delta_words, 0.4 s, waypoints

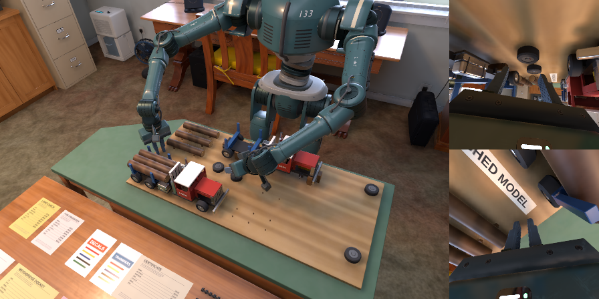R -314 821 865, 0 100 0, -86 0 -51, 16. L -8 780 717, -41 70 59, -87 -9 -49, 62. Base. Camera 845, -4 69 72, 100 6 0

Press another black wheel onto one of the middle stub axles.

R right 1 down 13 away 1 tipaway 0 open 1 L right 10 down 8 near 19 tipaway 9 ccw 16 B500500500
